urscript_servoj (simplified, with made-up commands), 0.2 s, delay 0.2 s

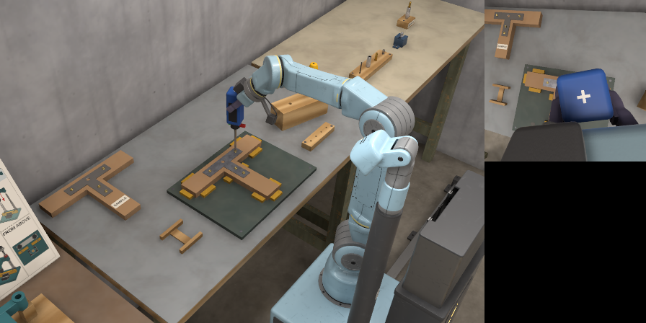R joints -24 -6 -30 104 7 52 -50, 506 -8 202, 62 23 -75, 34 -94 0, 42. Torso joints 312. Base. Camera -302 950 1107, 47 -58 -66, -77 -63 1
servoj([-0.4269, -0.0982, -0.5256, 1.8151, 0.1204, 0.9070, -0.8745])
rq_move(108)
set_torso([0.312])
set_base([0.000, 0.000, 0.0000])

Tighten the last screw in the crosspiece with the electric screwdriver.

servoj([-0.4254, -0.0914, -0.5227, 1.8321, 0.1303, 0.8840, -0.8498])
rq_move(143)
